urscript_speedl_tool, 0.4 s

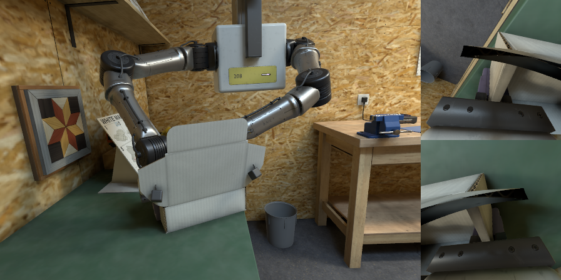R -153 323 561, 0 100 -1, -92 0 -39, 10. L 49 323 649, 0 100 0, -92 0 -39, 9. Base. Camera 343, -1 22 97, 100 6 0

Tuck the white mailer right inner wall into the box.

speedl(in_tool([0.028, -0.020, 0.000, 0.01, 0.00, -0.07]), a=5) # right
rq_move(231) # right
speedl(in_tool([0.015, -0.020, 0.000, 0.00, -0.01, -0.06]), a=5) # left
rq_move(231) # left
set_base([0.000, 0.000, -0.049])
